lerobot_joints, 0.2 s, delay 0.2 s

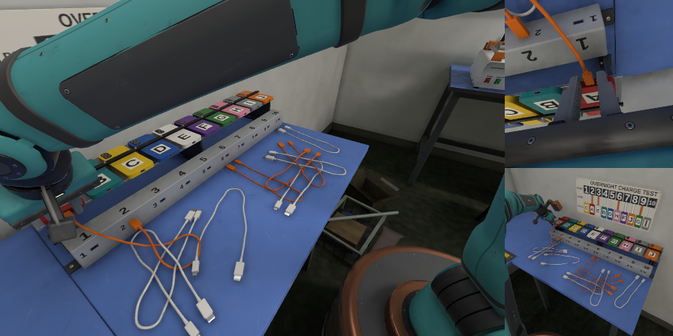R joints -3 14 97 -24 48 49, 867 -27 114, 41 -29 -87, 55 84 -2, 21. Camera 526 227 403, 5 -80 -59, -100 -4 -2
{"j1.pos": -2.9, "j2.pos": 13.5, "j3.pos": 96.6, "j4.pos": -24.3, "j5.pos": 48.1, "j6.pos": 48.8, "grip.pos": 19}

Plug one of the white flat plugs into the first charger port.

{"j1.pos": -3.0, "j2.pos": 12.7, "j3.pos": 96.3, "j4.pos": -23.9, "j5.pos": 48.7, "j6.pos": 47.4, "grip.pos": 24}
